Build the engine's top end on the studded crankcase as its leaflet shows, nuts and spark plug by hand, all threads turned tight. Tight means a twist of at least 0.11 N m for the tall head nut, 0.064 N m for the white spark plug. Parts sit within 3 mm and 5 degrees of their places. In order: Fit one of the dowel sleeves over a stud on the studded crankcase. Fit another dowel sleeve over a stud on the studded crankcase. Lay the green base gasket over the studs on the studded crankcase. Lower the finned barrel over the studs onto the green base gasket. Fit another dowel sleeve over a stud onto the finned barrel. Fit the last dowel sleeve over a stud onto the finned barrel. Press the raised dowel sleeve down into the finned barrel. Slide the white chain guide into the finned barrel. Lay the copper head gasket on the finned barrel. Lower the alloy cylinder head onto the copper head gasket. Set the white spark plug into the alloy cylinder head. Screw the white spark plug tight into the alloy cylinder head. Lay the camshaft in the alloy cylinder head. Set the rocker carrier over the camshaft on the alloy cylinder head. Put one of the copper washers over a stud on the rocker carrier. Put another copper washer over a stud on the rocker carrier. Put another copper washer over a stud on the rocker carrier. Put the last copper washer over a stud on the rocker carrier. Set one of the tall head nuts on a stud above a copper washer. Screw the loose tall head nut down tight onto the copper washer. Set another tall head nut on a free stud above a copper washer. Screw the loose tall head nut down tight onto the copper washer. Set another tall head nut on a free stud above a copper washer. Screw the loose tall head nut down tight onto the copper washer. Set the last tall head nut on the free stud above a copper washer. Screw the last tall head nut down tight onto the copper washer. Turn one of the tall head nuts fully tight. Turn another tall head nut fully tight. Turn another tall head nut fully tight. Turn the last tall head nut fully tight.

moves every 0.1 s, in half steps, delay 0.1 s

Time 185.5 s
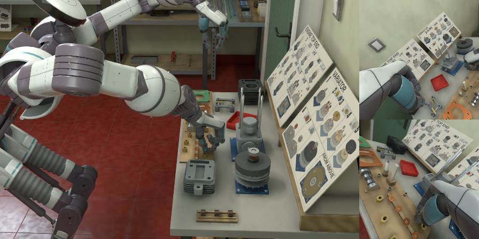C529 R526715587500600500593500537000t521547654i524579655m509554593e440601499 L534649669500600500408500539008t521462653i523422655m509446593e459630777

Rt501507497i501493498m500500497
Rt501507497i501492498m500499496
hold
Rm500500496
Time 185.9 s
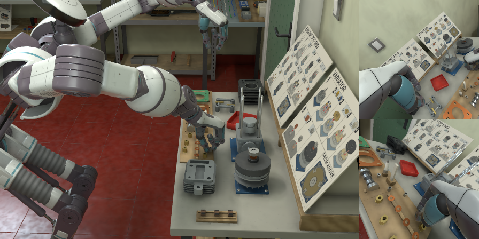C529 R526715587500600500593500537000t522550652i524577654m509554590e440601499 L534649669500600500408500539008t521462653i523422655m509446593e459630777

Rt500505499m500500496
Rm500500496
R500500500m500500496
R500486500
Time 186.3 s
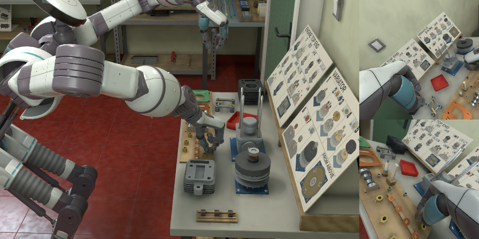C529 R526715587500600500593500537000t521550653i524577654m509554585e440601499 L534649669500600500408500539008t521462653i523422655m509446593e459629777

R500466500m500500496
R502442500
R502426500t501506498m500501497e471458506
R504408499e462452506
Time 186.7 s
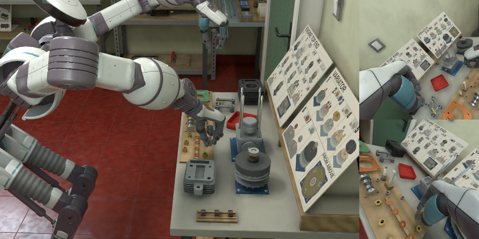C529 R526704587500600500593500537000t521550653i524577654m509554580e436594500 L534649669500600500408500539008t521462653i523422655m509446593e460630777

R504398499e460452506
R508392498e462458506
R512392500e466466503
R516392499e472474504
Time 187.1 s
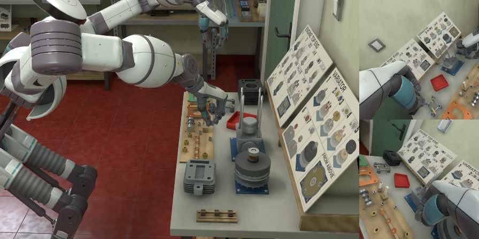C529 R527684586500600500593500537000t521550653i524577654m509555580e429587500 L534649669500600500408500539008t521462653i523422655m509446593e459629777

R520392498498500502500e478478504
R526394497e487482507
R532396498
R542400498
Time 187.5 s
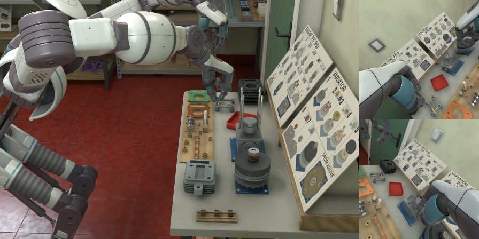C529 R532661586500600500593501537000t521550653i524577654m509555579e424582501 L534649669500600500408500539008t521462653i523422655m509446593e460630777

R552406496
R568422494
R584442493
R596478491e568530525
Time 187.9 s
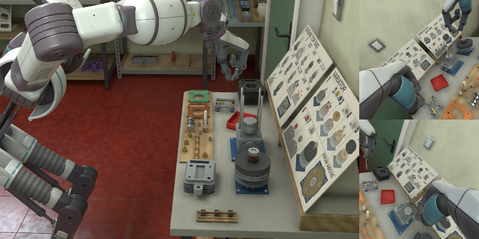C529 R545642585499600500593501537000t521550653i524577654m509555579e428579506 L534649669500600500408500539008t521462653i523422655m509446593e460630777

R598514490e575546519
R585550489
R564564493e549542510
R538562496e536548495
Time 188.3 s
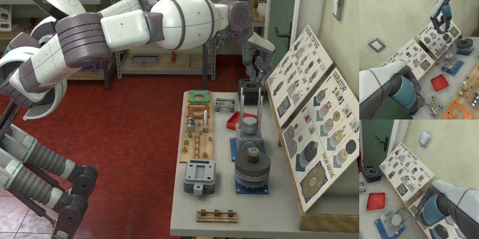C529 R565648583498600500593502537000t521550653i524577654m509555579e445589512 L534649669500600500408500539008t521462653i523422655m509446593e460630777

R518552498e520538490
R506530499
hold
hold
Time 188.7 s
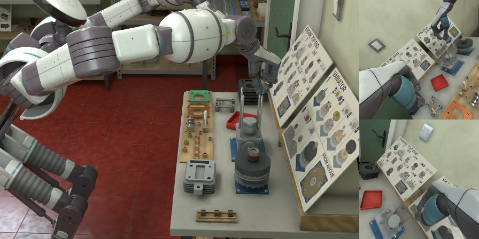C529 R568655583499600500593501537000t521550653i524577654m509555579e448594511 L534649669500600500408500539008t521462653i523422655m509446593e460630777

R500500500 L500500500
hold
R502504500
R500506500
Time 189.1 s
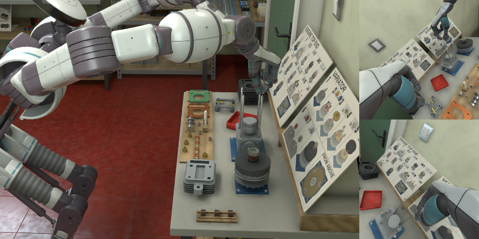C529 R568655583499600500593501537000t521550653i524577654m509555579e448594511 L534649669500600500408500539008t521462653i523422655m509446593e460630777

R500506502502500498500
R500506502
R500508500
R500510500
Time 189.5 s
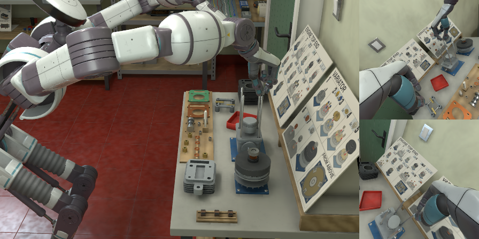C529 R568656583500600500593500537000t521550653i524577654m509555579e448594511 L534649669500600500408500539008t521462653i523422655m509446593e460630777

R500512500
R500510500
R500508500
R500508500
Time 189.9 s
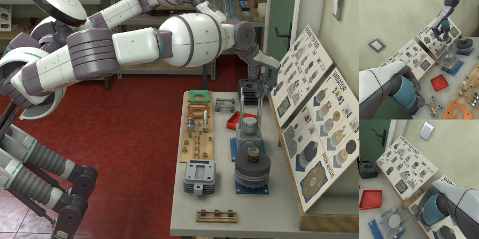C529 R568659583500600500593500537000t521550653i524576654m509555579e448595510 L534649669500600500408500539008t521462653i523422655m509446593e460630777

R500506500
hold
hold
R502510498513500505500
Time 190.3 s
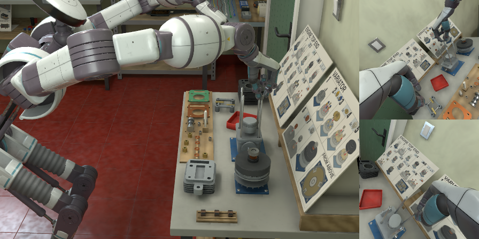C529 R568660583500600500593500537000t521550653i524576654m509555579e448595510 L534649669500600500408500539008t521462653i523422655m509446593e460630777

R503520495525500511500
R504528491531500514500
R504528491533500514500
R505530493533500514500
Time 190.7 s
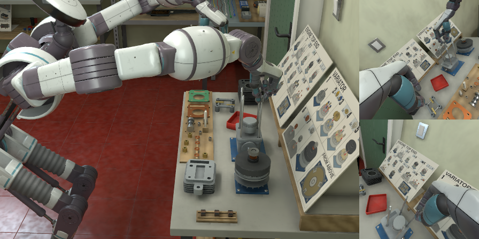C529 R568664582493598518593500537000t521550653i524576654m509555579e449603506 L534649669500600500408500539008t521462653i523422655m509446593e460630777

R505530493533500514500
R503534493533500514500
R503536493531502514500
R503540493527502513500
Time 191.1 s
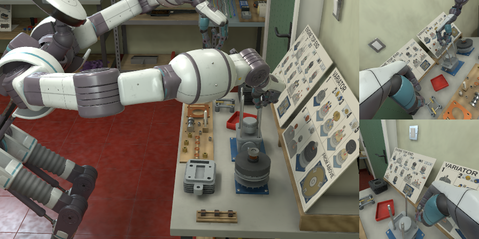C529 R568671582482589543593501537000t521549653i524576654m509555579e451619500 L534649669500600500408500539008t521462653i523422655m509446593e460630777

R503542495522500508500
R502556498513500503500
R500570500
R500578500
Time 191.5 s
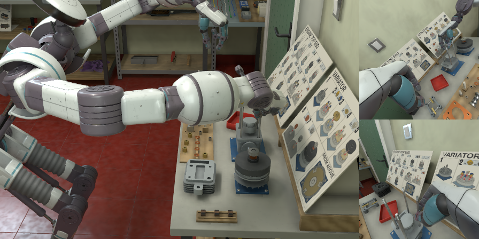C529 R568680582479583551593501537000t521549653i524576654m509555579e452627498 L534649669500600500408500539008t521462653i523422655m509446593e460630777

R500576500
R500564500
R500548500
R500526500
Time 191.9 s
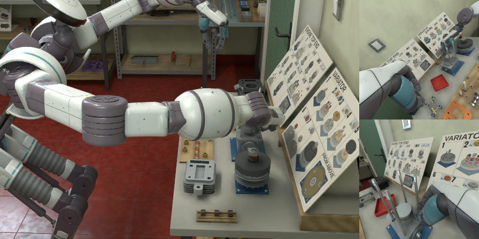C529 R568695582479583552593501537000t521549653i524576654m509555579e453634497 L534649669500600500408500539008t521462653i523422655m509446593e460630777

hold
hold
Rt502505499i501496499m500501499
Rt500502500i500499500m500500499
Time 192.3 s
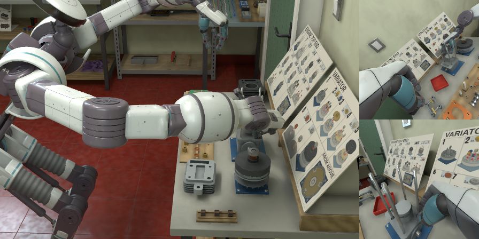C529 R568697582479583552593501537000t521549653i524576654m509555579e454635497 L534649669500600500408500539008t521462653i523422655m509446593e460630777

Rt500499500i500501500m500499500
Rm500499501
Ri500501500
Rt500499500i500501500
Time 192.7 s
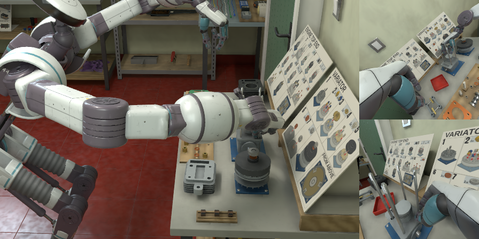C529 R568697582479583552593501537000t521548653i524577654m509554579e454635497 L534649669500600500408500539008t521462653i523422655m509446593e460630777

Rt500497500i499503500
Rt500496500
Rt500495500m500500502
Rt500493500
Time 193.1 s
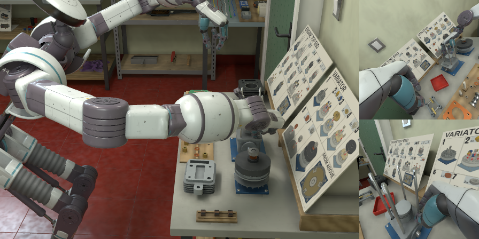C529 R568697582479583552593501537003t521544653i523580654m509555580e454635497 L534649669500600500408500539008t521462653i523422655m509446593e460630777

R502498498m500500508
R504482489i500499500m500500506
R510464478i500498500m500500504
R514446467m500500503
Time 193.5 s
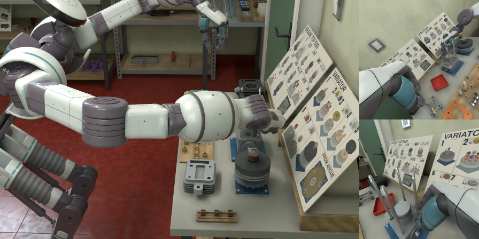C529 R569694579479583552593500537008t521539653i523580655m509554587e453634497 L534649669500600500408500539008t521462653i523422655m509446593e460630777

R516434460
R518428456t500499500m500500503
R518430458m500500503
R515440464
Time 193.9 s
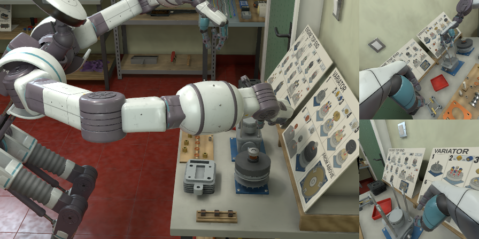C529 R573681571479583552593500537008t521538653i523579654m509554590e453631497 L534649669500600500408500539008t521462653i523422655m509446593e460630777

R512454471m500500503
R507474484
hold
hold
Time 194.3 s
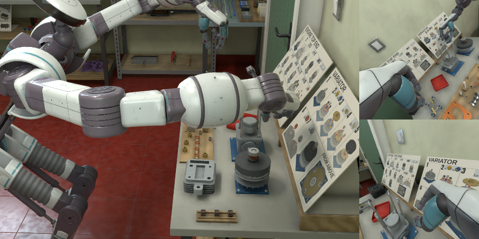C529 R575672566479583552593500537008t521538653i523579654m509554593e453628498 L534649669500600500408500539008t521462653i523422655m509446593e460630777

hold
R482490481496500499500 L493512485500486500500
R462480463491500498500 L484524471500470500500e515486483
R442468444485502495500 L480528461500464500500e522484475
R430464435478504492500 L480524461500464500500e525482471
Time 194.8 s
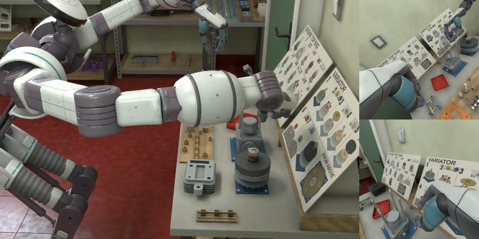C529 R571671563480585549593501537008t521538653i523579654m509554593e449626495 L533652666499600499404499529008t521462653i523422655m509446593e461629775

R423462430474504491500 L481526467500464500500
R423460432474502491500 L484524471502464500500
R423462432474502491500 L486526472502464500500
R425462430472504491500 L486526472502464500500
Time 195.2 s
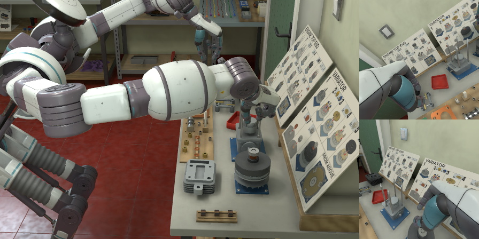C529 R555663548487593534594501534009t521538653i523579654m509554593e430619485 L528657659499600499400499502008t521462653i523422655m509446593e467625768

R422462428472504491500 L486526472502464500500
R423462430472502493500e422508467 L486524470502464500500e535484450
R425464432474502493500 L486526470502464500500e532480447
R430466435476504495500 L486526472502464500500e526470448
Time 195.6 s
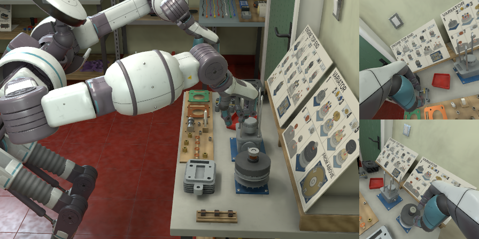C529 R539655532495599515595500531009t521538653i523579654m509554593e412619476 L525663653500600499403499475008t521462653i523422655m509446593e474623758

R442470444481502496500 L487526474502464500500e521460445
R455478458487500498500 L487524474500464500500e517454443
R475490477492500500500 L487526474500464502500e516454440
R494496493 L489528474502464502500e514452440
